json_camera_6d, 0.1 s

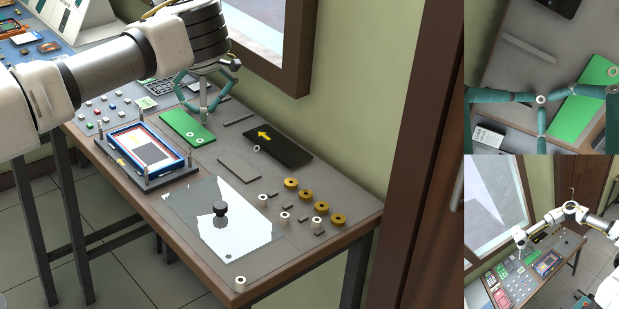R -66 -76 1461, -1 81 59, -84 31 -44, 22, tips 0 -17 167, 15 9 168, -15 9 168. Base. Camera 782, 1 -81 -59
{"arm": {"position": [-0.066, -0.076, 1.461], "rotation": [0.537, 0.501, -0.678, -0.844, 0.312, -0.437], "gripper": 0.022, "thumb": [0.000, -0.017, 0.167], "index": [0.015, 0.009, 0.168], "middle": [-0.015, 0.009, 0.168]}, "base": [0.000, 0.000, 0.000]}

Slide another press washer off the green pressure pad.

{"arm": {"position": [-0.066, -0.080, 1.456], "rotation": [0.537, 0.501, -0.679, -0.844, 0.312, -0.437], "gripper": 0.022, "thumb": [0.000, -0.017, 0.167], "index": [0.016, 0.009, 0.168], "middle": [-0.016, 0.009, 0.168]}, "base": [0.000, 0.000, 0.000]}
